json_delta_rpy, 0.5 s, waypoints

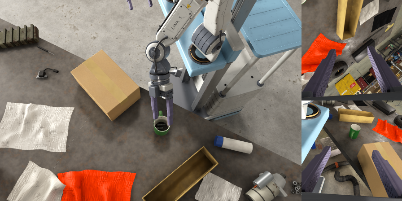R 496 -60 363, 0 89 -45, 98 8 16, 80. L 558 448 330, 13 70 -70, -53 65 55, 61. Camera 661 649 1066, -10 -35 -93, -96 29 0

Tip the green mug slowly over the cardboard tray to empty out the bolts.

{"right": {"position": {"x": 0.0, "y": -0.1, "z": 0.0}}, "left": {"position": {"x": -9.5, "y": -67.1, "z": -88.5}, "rotation": {"roll": -0.1, "pitch": 40.2, "yaw": -21.6}, "grip": 0.65}}
